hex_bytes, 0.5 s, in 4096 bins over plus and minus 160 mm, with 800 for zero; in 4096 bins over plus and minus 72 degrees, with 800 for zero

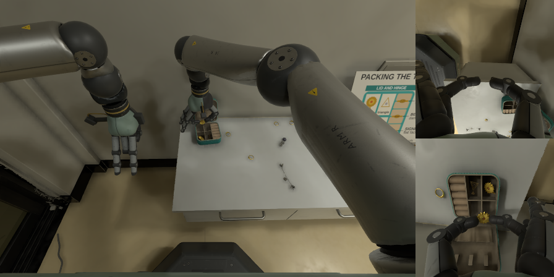R -23 517 515, 2 100 1, -98 2 -22, 16, tips 0 -19 129, 23 82 143, 0 14 131, -23 82 143. L -225 447 346, 0 100 1, 1 -1 100, 14, tips 0 17 129, 23 -103 129, 0 -15 131, -23 -103 129. Base. Head 0 50. Camera 579, 0 77 64, 100 0 0

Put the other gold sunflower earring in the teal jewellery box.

7CB8608087F080D868FE08008008008008417D980082080280083E7D9800800800800800800E36800800800800800800800800800800800800800800800800800
